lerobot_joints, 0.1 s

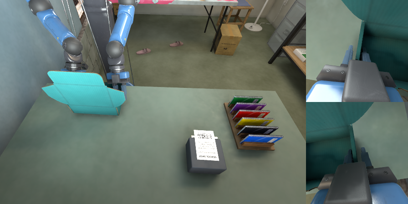R joints -46 -2 88 -31 -64 50, 446 15 891, 59 -5 -81, 4 -99 9, 27. L joints -2 -20 101 -14 -43 9, 437 236 884, 62 13 -77, 5 -99 -13, 27. Torso joints 834. Base. Camera 880 422 1455, -60 -4 -80, -8 100 1
{"right_j1.pos": -45.9, "right_j2.pos": -2.3, "right_j3.pos": 87.8, "right_j4.pos": -30.6, "right_j5.pos": -64.3, "right_j6.pos": 50.2, "right_grip.pos": 28, "left_j1.pos": -2.5, "left_j2.pos": -20.2, "left_j3.pos": 100.9, "left_j4.pos": -13.6, "left_j5.pos": -42.9, "left_j6.pos": 9.2, "left_grip.pos": 28, "t1.pos": 834.2, "forward.pos": 0.0, "left.pos": 0.0, "turn_left.pos": 0.0}

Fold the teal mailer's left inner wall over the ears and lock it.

{"right_j1.pos": -48.0, "right_j2.pos": -7.6, "right_j3.pos": 101.2, "right_j4.pos": -29.8, "right_j5.pos": -72.3, "right_j6.pos": 48.1, "right_grip.pos": 28, "left_j1.pos": -0.5, "left_j2.pos": -24.7, "left_j3.pos": 112.0, "left_j4.pos": -10.9, "left_j5.pos": -49.7, "left_j6.pos": 2.3, "left_grip.pos": 28, "t1.pos": 834.2, "forward.pos": 0.0, "left.pos": 0.0, "turn_left.pos": 0.0}
